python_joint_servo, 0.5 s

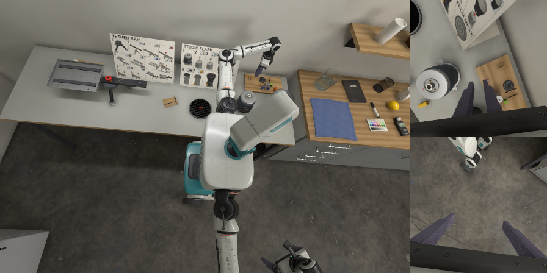R joints 120 90 -100 117 -81 107 -87, 328 -430 253, 0 0 -100, 90 43 0, 128. L joints 83 95 -74 77 89 -99 -34, 318 662 207, 0 0 -100, 27 96 0, 24. Torso joints 388. Base. Camera -141 -234 1218, 10 35 -93, 99 4 12
right.servo_j([2.092, 1.571, -1.749, 2.050, -1.408, 1.872, -1.510])
right.gripper.move(0.128)
left.servo_j([1.444, 1.657, -1.286, 1.344, 1.546, -1.732, -0.587])
left.gripper.move(0.024)
torso.move(0.388)
base.move(0.000, 0.000, 0.000)

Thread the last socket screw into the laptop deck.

left.servo_j([1.386, 1.581, -1.310, 1.234, 1.550, -1.647, -0.152])
